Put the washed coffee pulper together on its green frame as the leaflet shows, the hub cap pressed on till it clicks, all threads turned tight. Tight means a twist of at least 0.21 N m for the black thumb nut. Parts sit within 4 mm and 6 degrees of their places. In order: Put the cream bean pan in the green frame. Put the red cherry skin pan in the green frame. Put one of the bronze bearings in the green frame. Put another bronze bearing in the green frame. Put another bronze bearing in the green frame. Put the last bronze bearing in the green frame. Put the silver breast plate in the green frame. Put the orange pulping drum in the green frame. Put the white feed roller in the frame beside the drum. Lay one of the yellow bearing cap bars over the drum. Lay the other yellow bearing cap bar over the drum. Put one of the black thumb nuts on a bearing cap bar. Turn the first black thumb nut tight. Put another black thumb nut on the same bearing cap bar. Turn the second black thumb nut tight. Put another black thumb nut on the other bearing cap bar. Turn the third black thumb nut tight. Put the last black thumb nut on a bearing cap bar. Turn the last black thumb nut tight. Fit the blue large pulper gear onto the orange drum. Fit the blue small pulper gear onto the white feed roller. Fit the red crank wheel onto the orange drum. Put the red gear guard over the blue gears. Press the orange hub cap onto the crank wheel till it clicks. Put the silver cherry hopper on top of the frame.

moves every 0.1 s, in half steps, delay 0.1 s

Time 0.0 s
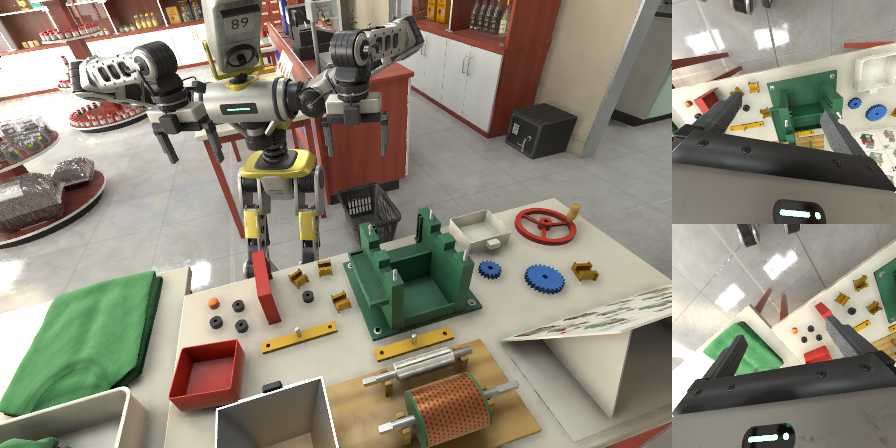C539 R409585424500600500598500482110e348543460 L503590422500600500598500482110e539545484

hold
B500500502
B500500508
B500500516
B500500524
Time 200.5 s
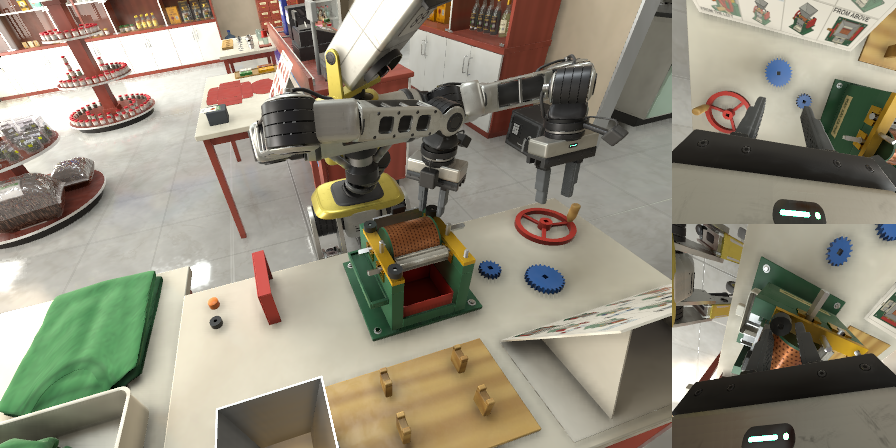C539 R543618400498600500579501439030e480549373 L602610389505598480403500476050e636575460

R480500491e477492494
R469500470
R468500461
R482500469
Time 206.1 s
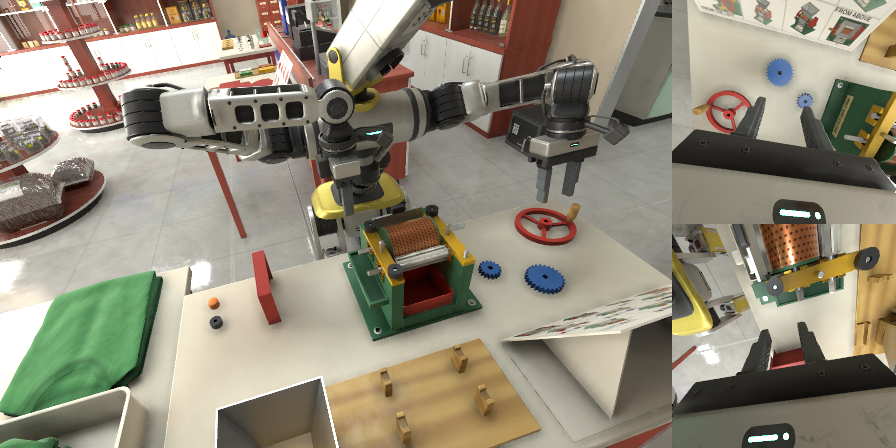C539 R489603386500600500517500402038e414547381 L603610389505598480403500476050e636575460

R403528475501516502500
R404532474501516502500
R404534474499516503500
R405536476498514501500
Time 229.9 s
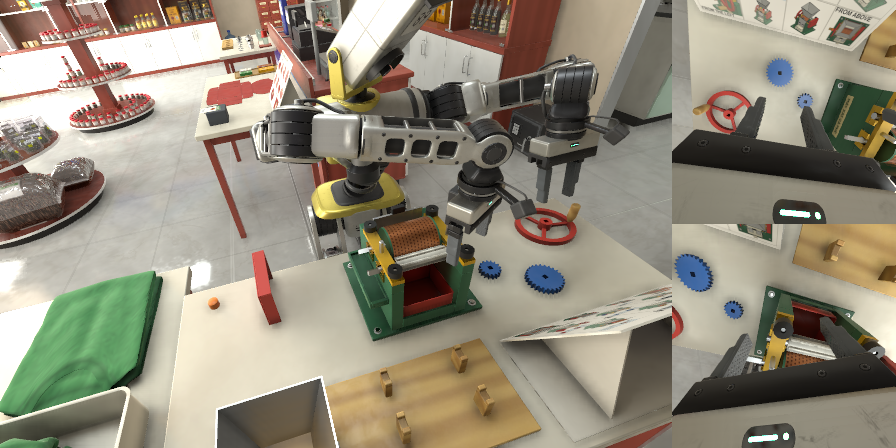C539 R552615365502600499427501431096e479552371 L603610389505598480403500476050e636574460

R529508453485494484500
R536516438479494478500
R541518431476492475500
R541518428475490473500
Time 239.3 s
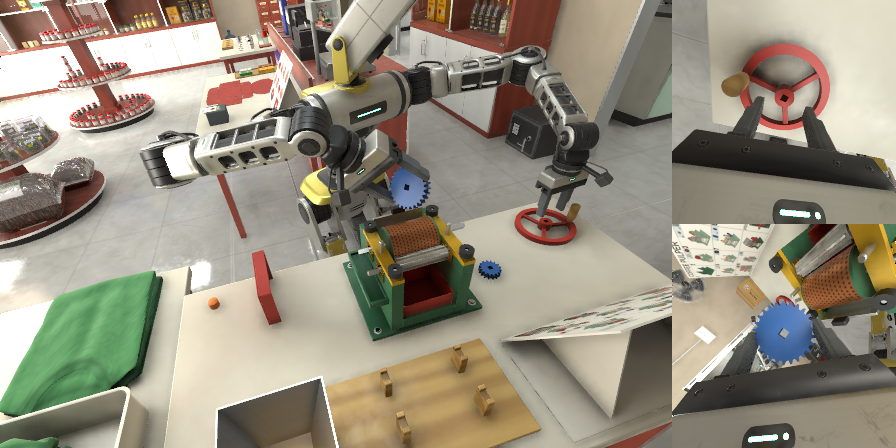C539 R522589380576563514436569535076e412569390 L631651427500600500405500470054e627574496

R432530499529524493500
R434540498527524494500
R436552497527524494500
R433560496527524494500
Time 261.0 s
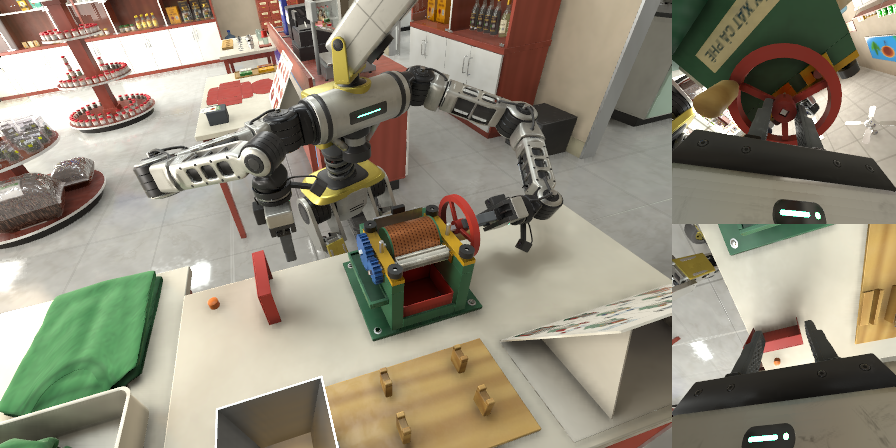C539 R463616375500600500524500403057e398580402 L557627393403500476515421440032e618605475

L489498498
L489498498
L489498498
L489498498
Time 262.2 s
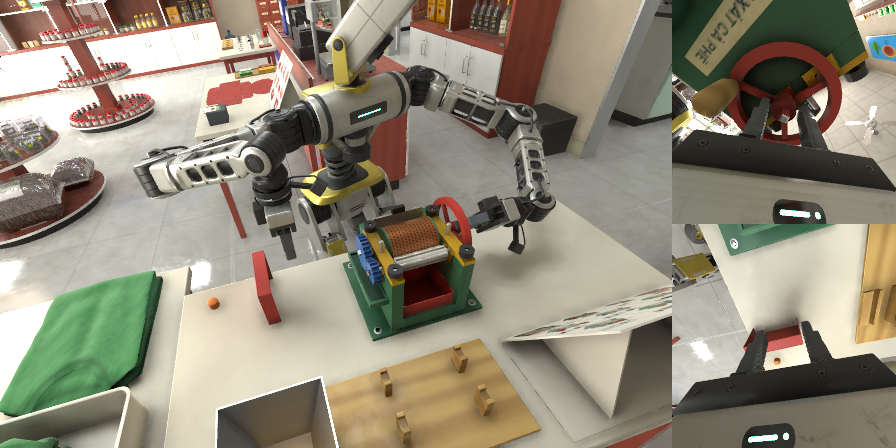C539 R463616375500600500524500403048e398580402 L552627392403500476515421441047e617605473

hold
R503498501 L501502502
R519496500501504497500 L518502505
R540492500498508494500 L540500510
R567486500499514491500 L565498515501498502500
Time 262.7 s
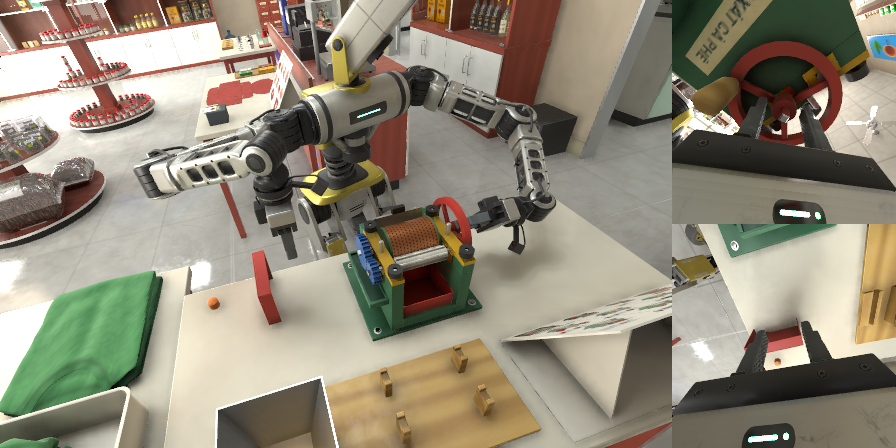C539 R465616375501600500523500403048e399580401 L554627393403500476515421440047e618605474

R587482501500518488500e548486449 L579496518503496501500
R597480499500520488500e558480446 L570492516511492498500
R600480499498520487500 L554482510517490496500
R600480499498520487500 L546474508523486495500
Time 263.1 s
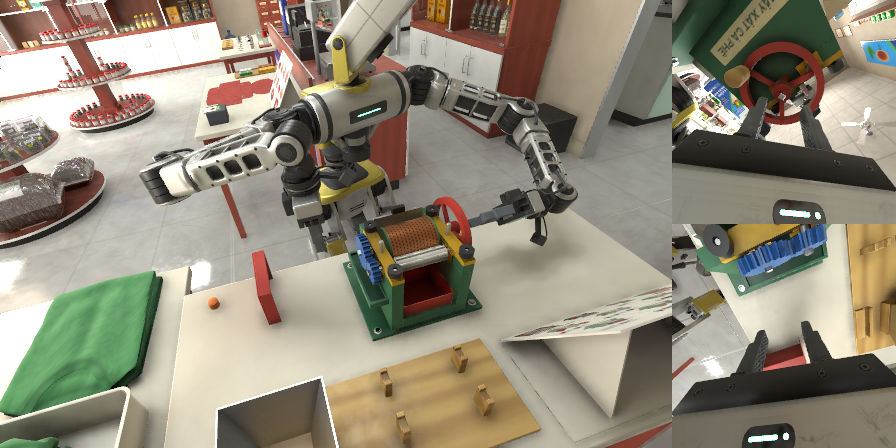C539 R482612375508600499510498401048e410577390 L569626396404501473517423438047e621602480

R602478498498522487500 L545468507526484492500
R602478498500522486500 L546468508528484491500
R600480499500520486500 L546468508528482491500e516448532
R599480498497520485500 L545466507529482493500
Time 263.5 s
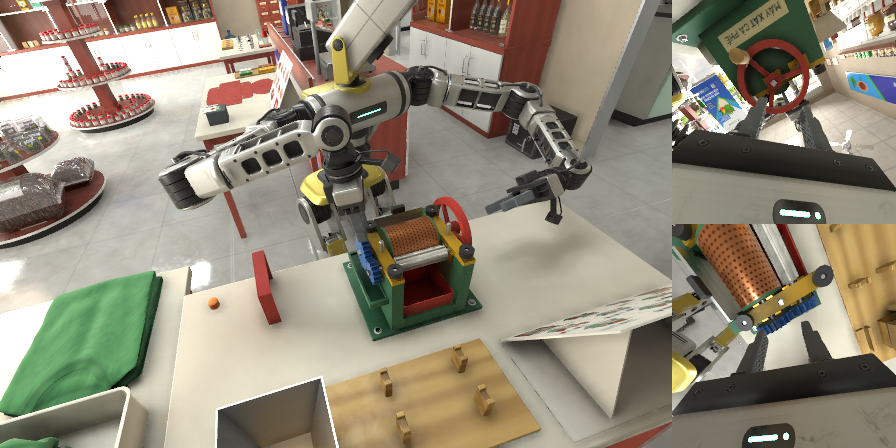C539 R505607375517598496494497400048e426574380 L579619398408512463521435427047e625594488

R599478498497520485500 L546466508529482493500
R602478498498520487500 L547468510528482491500
R602478498498522487500e578476487 L546468508528484491500
R596480497498520487500 L546468508531484492500
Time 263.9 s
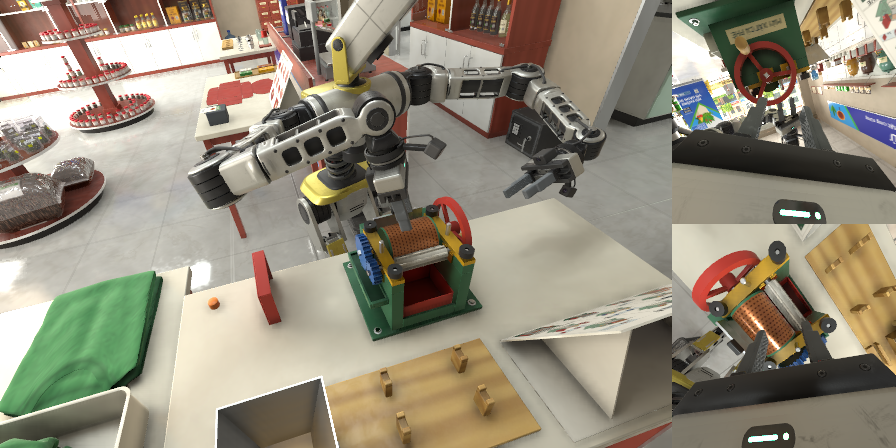C539 R527603375527596492478498402048e443571374 L589612400415527455529451418047e627584495

R587480498498518487500 L547468510531482492500
R568486498498514489500 L547468510528482491500
R544490498497510492500 L547468510528482491500
R521494499 L547468510529482493500
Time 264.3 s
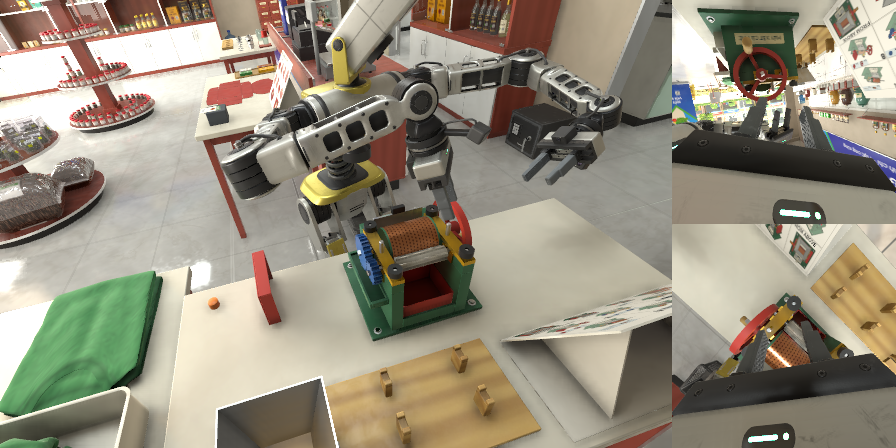C539 R546599374533593487465499406048e458567373 L599605402423542452538468413047e628576499

R506498498 L545466511529482493500
L545466511531482492500
L548468512529482490500
L545470511528484491500
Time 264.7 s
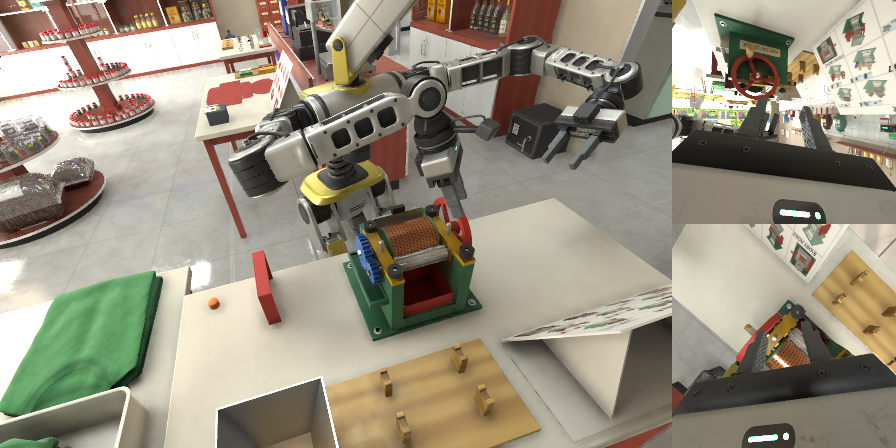C539 R549598374535593486463499407048e460567374 L611597405434559453550487414047e626566500

L541472512524486494500
L532476508518488495500
L520484506514492496500
L511494502508496497500
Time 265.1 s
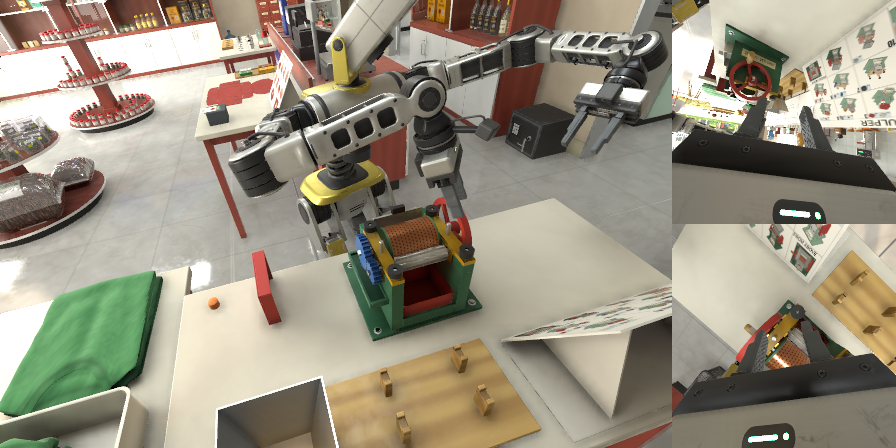C539 R548598374535593486463499407048e460567374 L619591407441568457558498418047e625562497

L503498501
hold
hold
hold
B500500495
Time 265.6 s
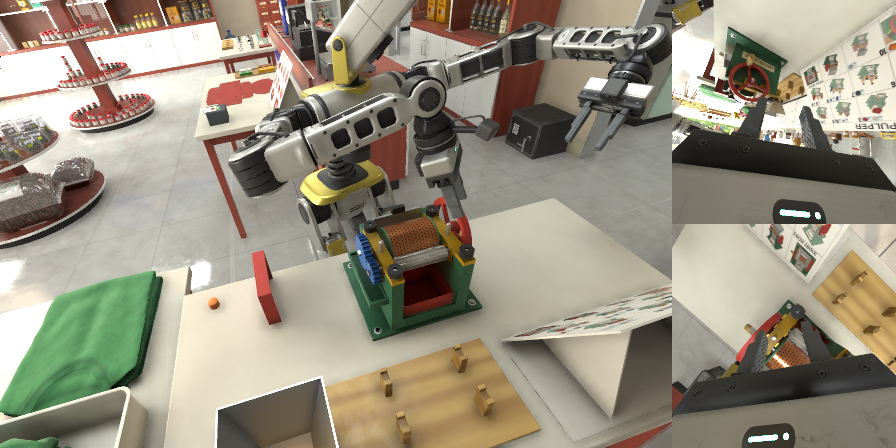C539 R548598374535593486463499407048e460567374 L620591407443571458559500419047e625561497

B500500485
B500500475
L498500497 B500500465
R497500499 B500500456
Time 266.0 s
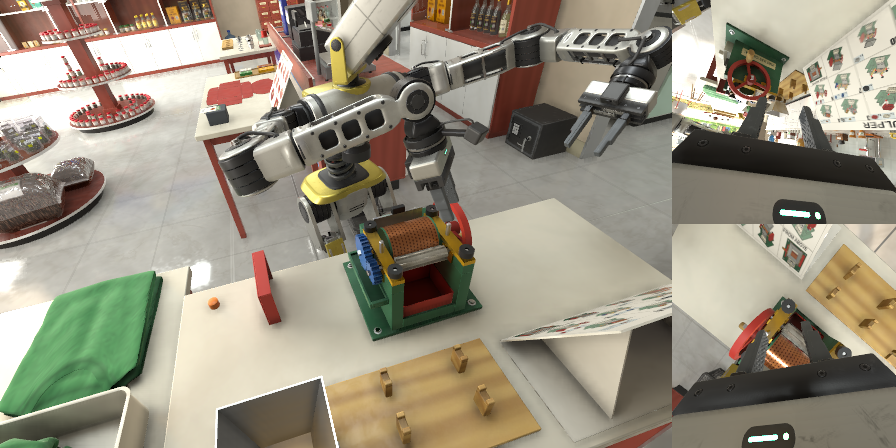C539 R542598372534593484458499409048e456567375 L616590401440570461555500416047e625561491

B500500448
B500500441
B500500434
R500500500502502499500 L499500498 B500500429
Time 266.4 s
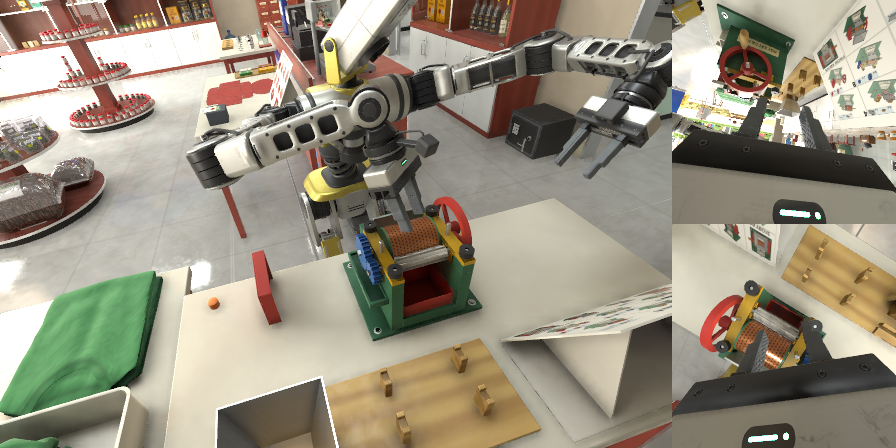C539 R519598365530593477441499419048e433567387 L597591380434570474537500407047e623561465

B500500425
R497500499500500500500 B500500423
B500500422
R500500500 B500500422
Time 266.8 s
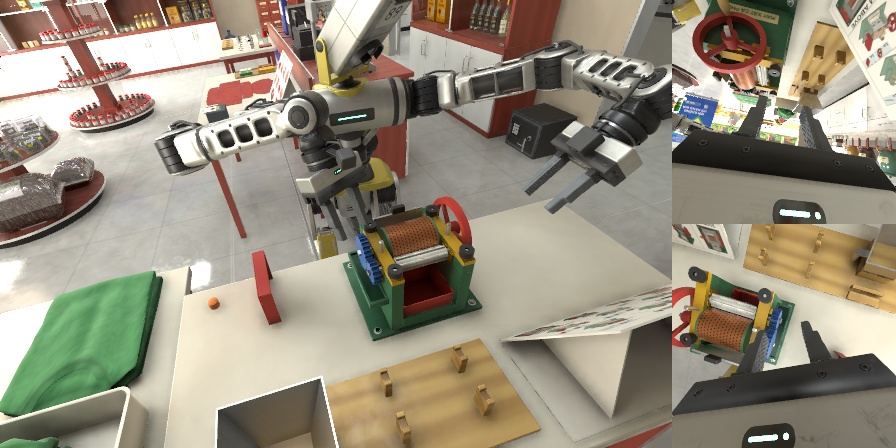C539 R494598364525593472425500433048e417567400 L573591362430570488517500402047e618561443

B500500423
B500500426
B500500430
B500500436
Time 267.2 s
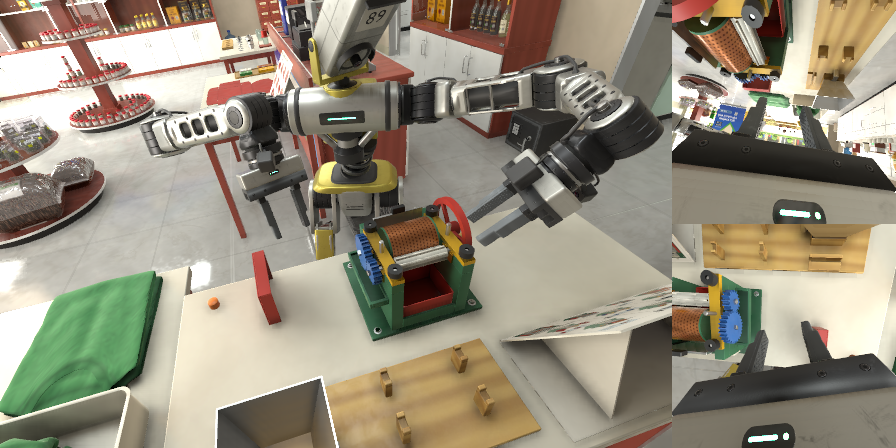C539 R466598369518593467412500452048e399567422 L542591348429571505494500400047e604561417

B500500442
B500500450
L501500502 B500500459
R502500499 L503500501 B500500468
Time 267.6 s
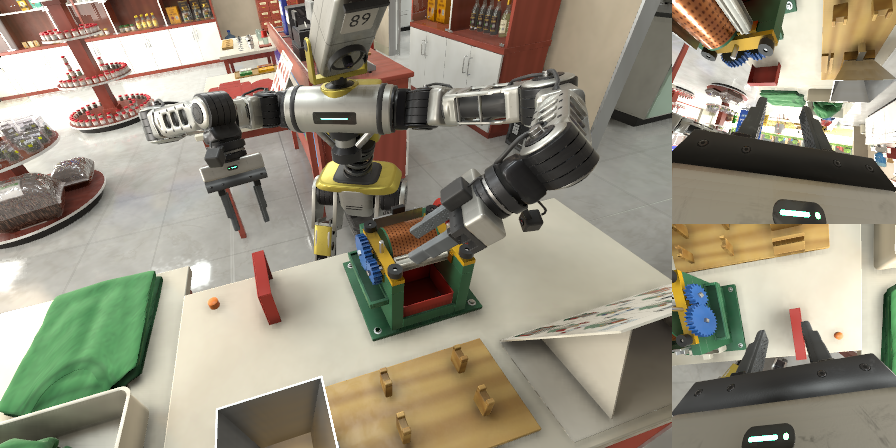C539 R445598377512593464405500469048e388567444 L516591343431571517476500403047e588561396

B500500477
R502500499 B500500487
R503500501 L503500501
hold
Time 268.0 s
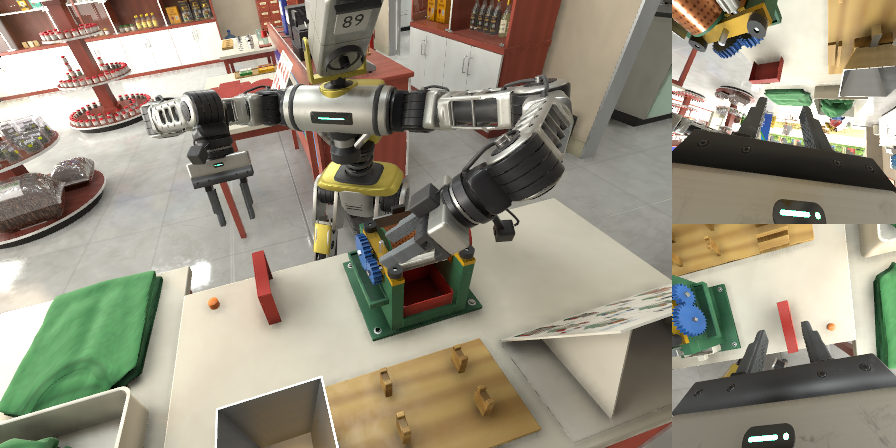C539 R440598379510593464403500474048e386567449 L510591342432571520471500404047e584561393

R502500499
hold
hold
hold
R500516500497500499500 L516500513500500500488
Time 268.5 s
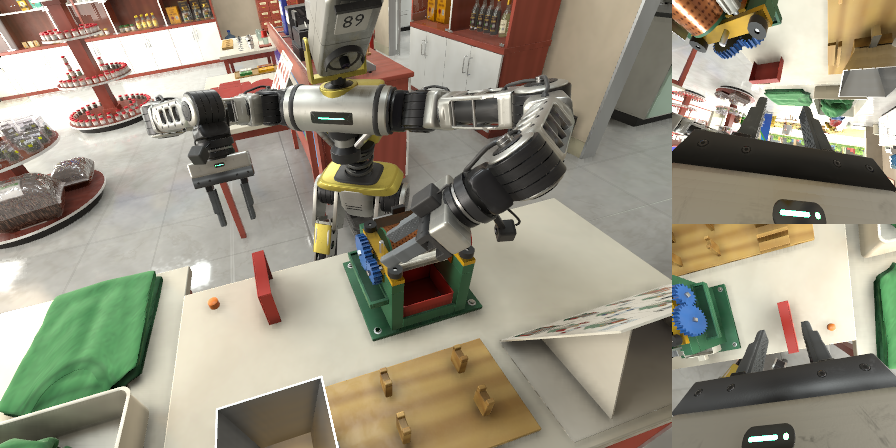C539 R440598379510593464404500474048e386567449 L510591342432570520472500404047e584561393

R502534499 L536500529
R503554498494500499500 L558500546
R503570498492498498500 L572500558
R502582499491498497500 L578500564
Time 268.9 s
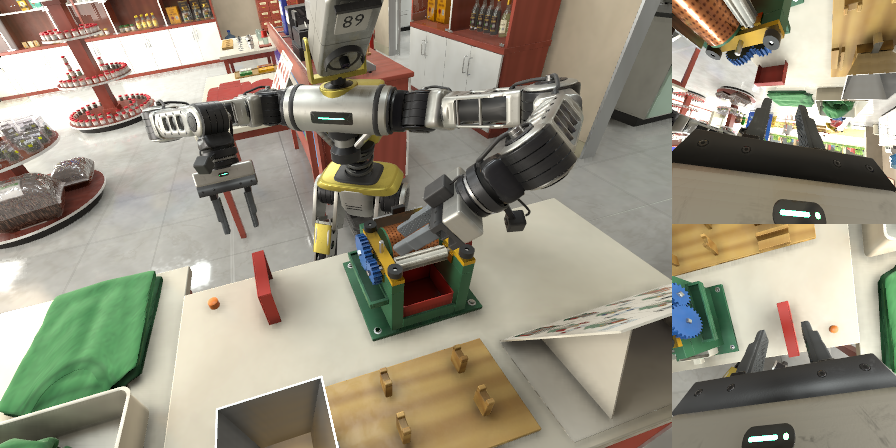C539 R441607379510591461404500473048e384573450 L520591350432570520472500404035e596565401

R503584498491500497500 L579498566
R502582496491500497500 L581500566
R502574496491498497500 L583500568
R502556499 L583500568
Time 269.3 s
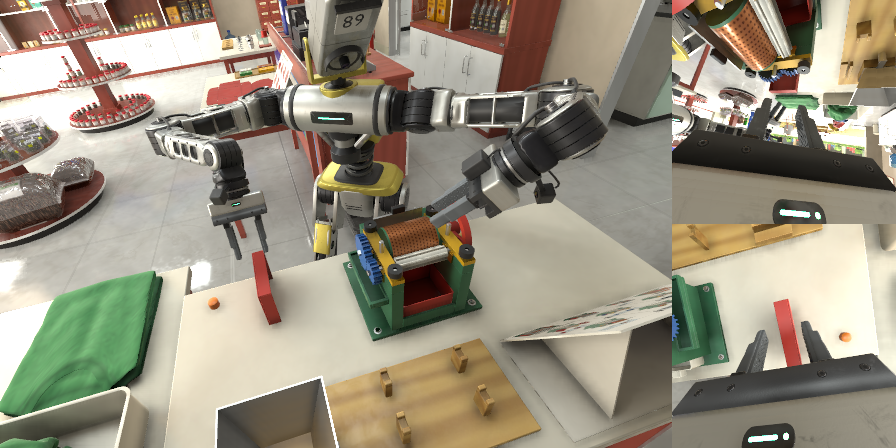C539 R441626378513588455404500473048e381583453 L537591364432570520472500404035e610575416

R503536501496500501500 L581500566
R500518500 L581500566502500499500
L581500566
L583498568e514560555
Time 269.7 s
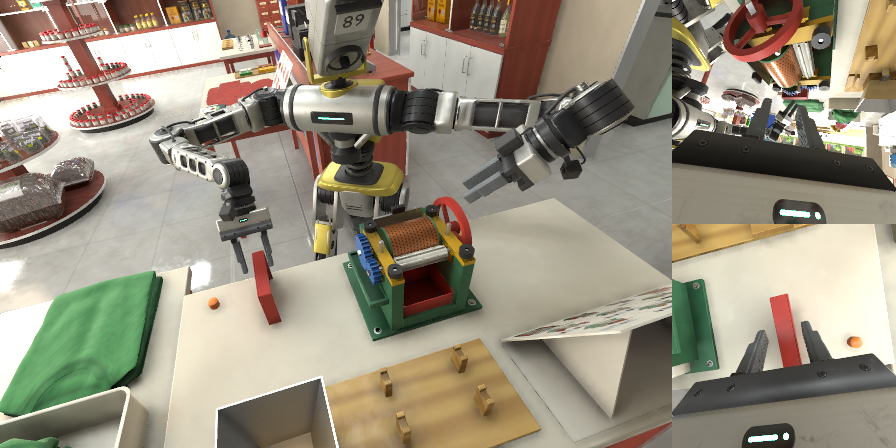C539 R442632378513587452404499472048e381586453 L555591379432570519473500404035e617587430

L580500565e509552551
L564500551e508528545
L550500539e511496546
L541500533e513476553
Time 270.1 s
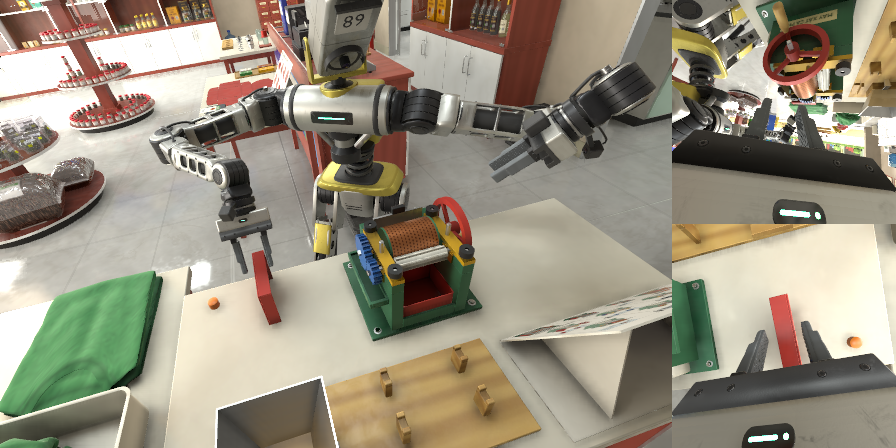C539 R442632378513587452404500472048e381586453 L570590392432570519473500404035e619593440

L541500533e512468559
L547500539500500500500e510458570
L553500544e507446577
Re498502501 L561498549e499434579
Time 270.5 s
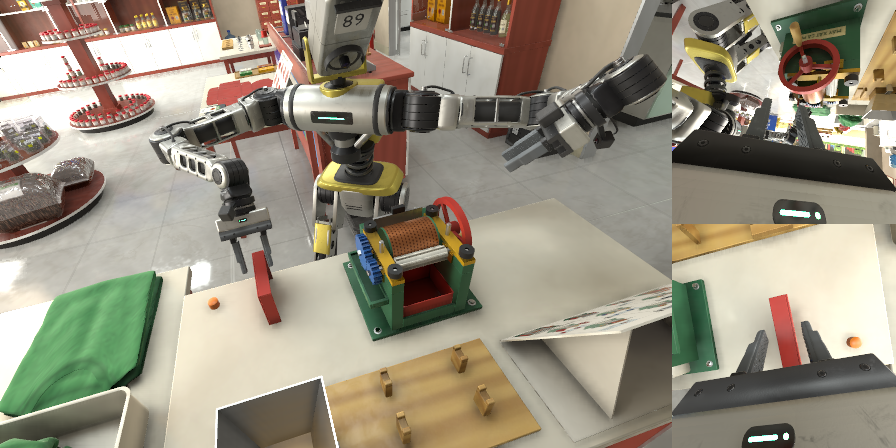C539 R441632378513587452404500472048e381586453 L579591399432570519473500404035e621587451

L569500555e488414584
L576500562e475396583
L576500565e465392568
L570500559e462402544
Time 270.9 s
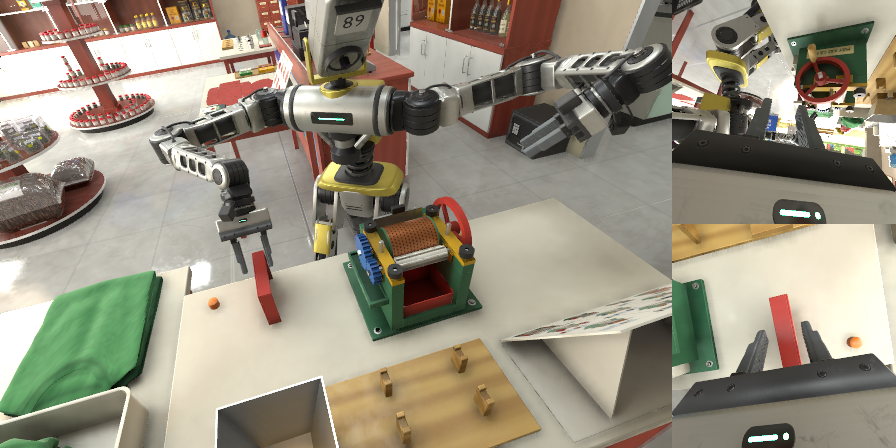C539 R441632378513587452404500472048e381586453 L596590413432570519473500404035e616563472

L556500545e466424522
L537498531e476446506
L519500514e487472502
L505502504
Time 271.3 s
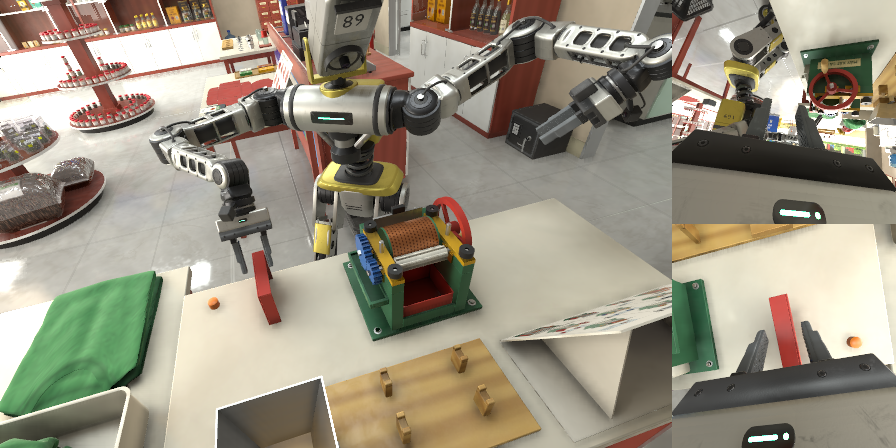C539 R441632378513587452404500472048e381586453 L606590422432570519473500404035e611551475

hold
L500500500
R500504500
R502516499499500498500
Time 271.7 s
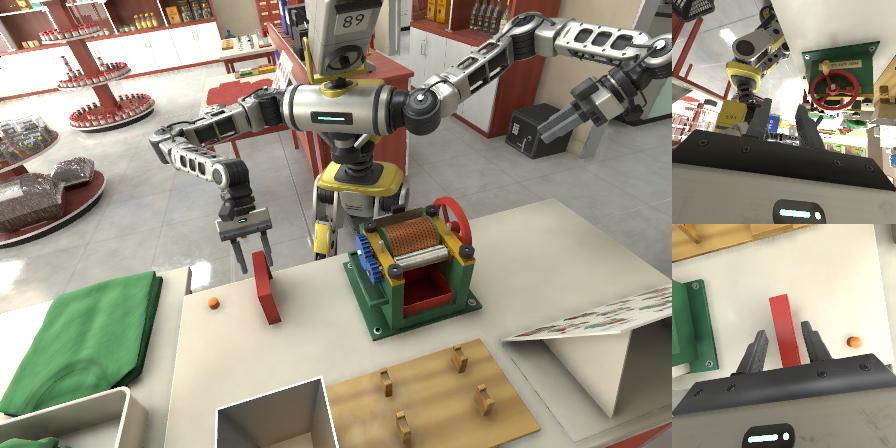C539 R441632378513587452404499472048e381586453 L606590422432570520473500404035e611551475

R502528499 L500500500
R500532500
R502532499
R502528499e500506500
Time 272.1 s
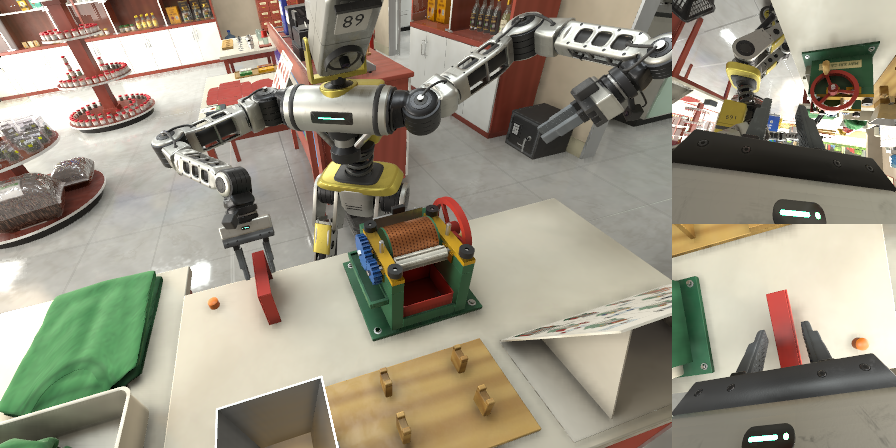C539 R442639378514586452404500472048e381589453 L606590422432570520473500404035e611551475

R500520500
R500510500500498500500
R501504502
hold
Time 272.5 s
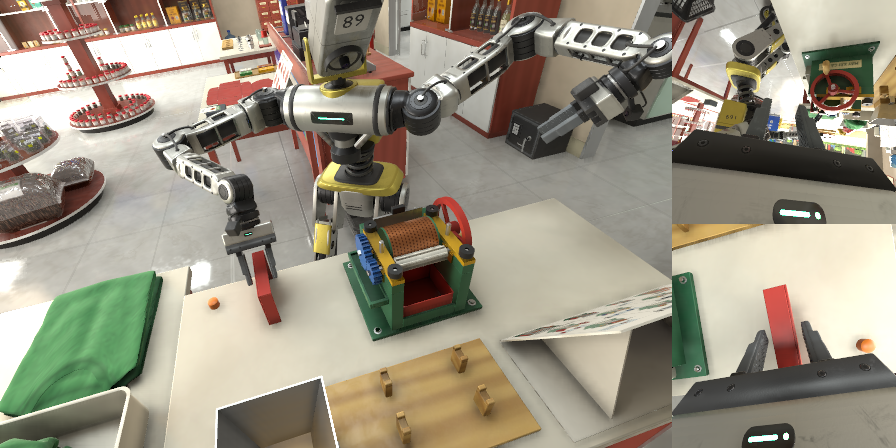C539 R442642378514586452404500472048e382590453 L606590422432570520473500404035e611551475

hold
R500500500500500500460
R500500500500500500460
R500500500500500500464
hold
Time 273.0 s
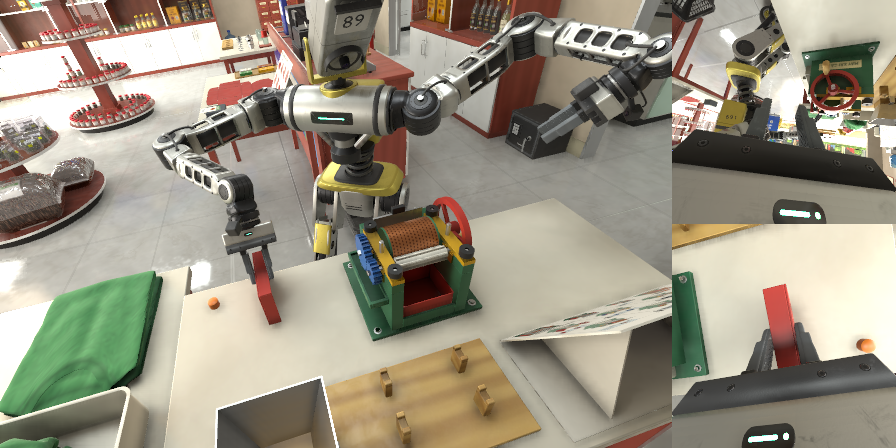C539 R442642378514586452404500472030e381590453 L606590422432570520473500404035e611551475

R500496500
R500480500
R506464498
R519460497
R536460493501502497500
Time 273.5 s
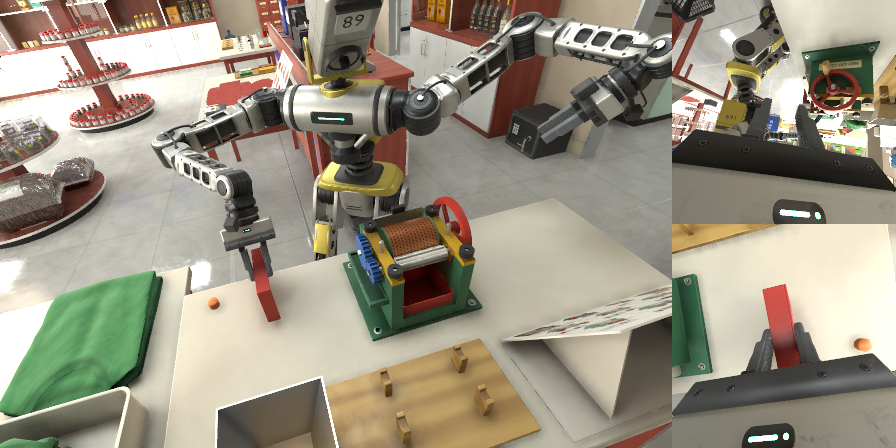C539 R443637378514587452404500472030e382587452 L606590422432570520473500404035e611551475

R560458490502502496500
R575456487502502496500
R584454486
R586454485502500496500
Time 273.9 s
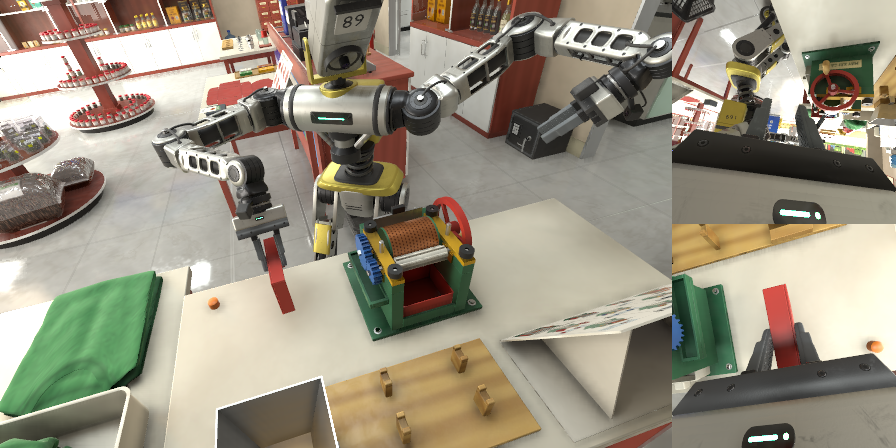C539 R454629376516587453404503473030e388584445 L606590422432570520473500404035e611551475

R588456485501502494500e560470449
R588458485501502494500
R588462485502502496500
R590468484502502496500
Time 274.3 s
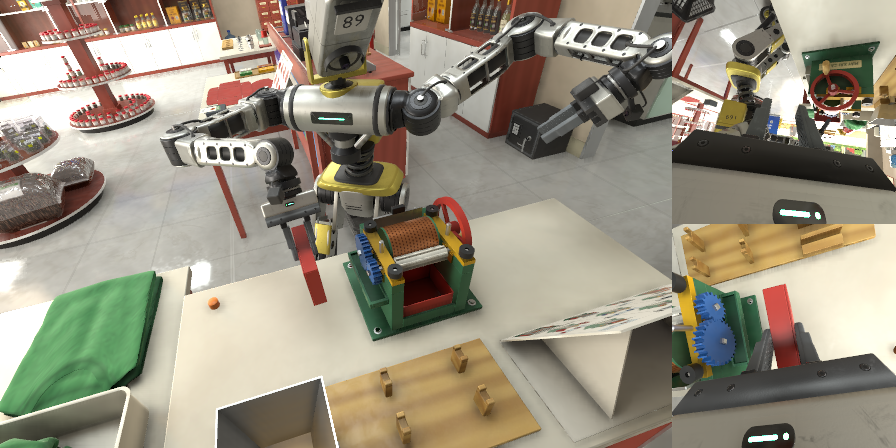C539 R476618372518587455404507474030e405577431 L606590422432570520473500404035e611551475

R590476484501502494500
R582484487
R563492490501500497500
R541496493501500497500
